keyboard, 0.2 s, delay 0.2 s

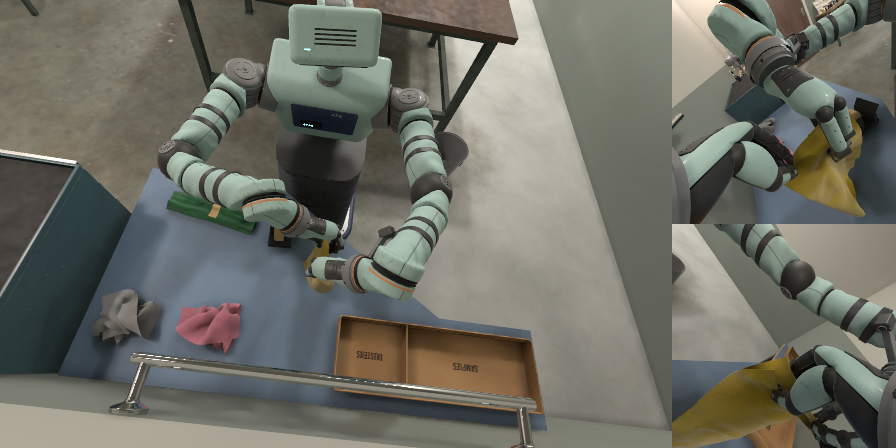R 50 626 246, 14 98 -14, 99 -15 -4, 0, tips 13 36 102, 18 47 105, 4 48 104. L 47 606 184, 2 98 18, 100 -1 -8, 0, tips 13 -35 103, 17 -47 104, 3 -46 104. Base. Camera 875, 10 90 43, 99 -11 0

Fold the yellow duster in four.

-
